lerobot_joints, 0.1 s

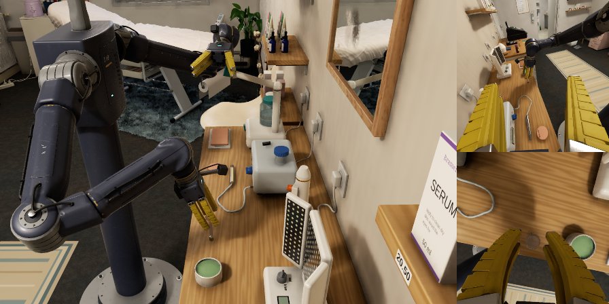R joints 8 64 -12 129 -155 103 0, 458 -423 88, 35 6 -94, 14 -99 -1, 45. L joints 59 33 -44 121 -89 68 -45, 449 -24 386, -17 -94 -29, -98 18 -2, 110. Camera 547 -1266 801, -3 86 -50, 100 3 -2
{"right_j1.pos": 8.4, "right_j2.pos": 64.3, "right_j3.pos": -12.3, "right_j4.pos": 128.9, "right_j5.pos": -155.0, "right_j6.pos": 103.5, "right_j7.pos": -0.1, "right_grip.pos": 41, "left_j1.pos": 59.4, "left_j2.pos": 33.3, "left_j3.pos": -44.0, "left_j4.pos": 121.3, "left_j5.pos": -89.4, "left_j6.pos": 68.2, "left_j7.pos": -44.8, "left_grip.pos": 100}

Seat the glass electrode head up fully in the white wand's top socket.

{"right_j1.pos": 8.3, "right_j2.pos": 64.2, "right_j3.pos": -12.5, "right_j4.pos": 128.7, "right_j5.pos": -155.3, "right_j6.pos": 103.2, "right_j7.pos": -0.1, "right_grip.pos": 40, "left_j1.pos": 59.4, "left_j2.pos": 33.3, "left_j3.pos": -44.0, "left_j4.pos": 121.2, "left_j5.pos": -89.4, "left_j6.pos": 68.2, "left_j7.pos": -44.8, "left_grip.pos": 100}
